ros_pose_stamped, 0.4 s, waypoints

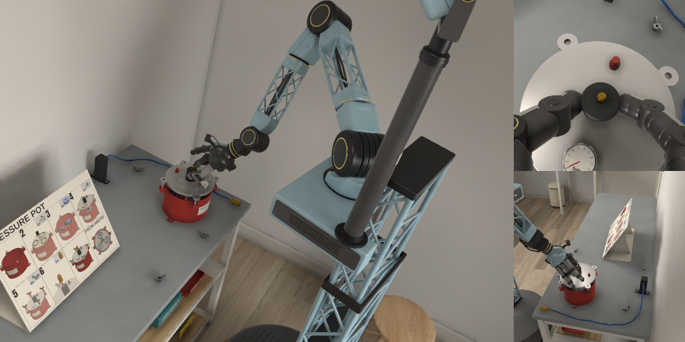R 617 22 185, 59 33 -74, 49 -87 0, 31, tips 0 -27 175, 30 95 177, 0 27 177, -30 102 174. Camera -314 1270 1355, 39 -72 -58, -77 -60 23
pose: {position: {x: 0.6166, y: 0.0223, z: 0.1848}, orientation: {x: -0.901, y: -0.239, z: -0.351, w: 0.090}}
gripper: {position: 0.0306}
thumb: {thumb_x: 0.0000, thumb_y: -0.0271, thumb_z: 0.1746}
index: {index_x: 0.0303, index_y: 0.0950, index_z: 0.1766}
middle: {middle_x: 0.0000, middle_y: 0.0267, middle_z: 0.1771}
ring: {ring_x: -0.0303, ring_y: 0.1018, ring_z: 0.1741}

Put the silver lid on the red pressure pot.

pose: {position: {x: 0.6152, y: 0.0212, z: 0.1764}, orientation: {x: -0.902, y: -0.237, z: -0.350, w: 0.092}}
gripper: {position: 0.0160}
thumb: {thumb_x: 0.0000, thumb_y: 0.0015, thumb_z: 0.1625}
index: {index_x: 0.0303, index_y: 0.0949, index_z: 0.1766}
middle: {middle_x: 0.0000, middle_y: -0.0182, middle_z: 0.1541}
ring: {ring_x: -0.0303, ring_y: 0.1077, ring_z: 0.1695}
